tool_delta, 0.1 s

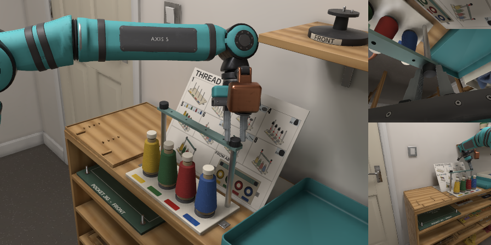R 141 428 771, 2 90 -44, 100 0 6, 26. Camera 648, 2 46 89, 100 -4 0

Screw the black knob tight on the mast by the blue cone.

R500500500501501501510
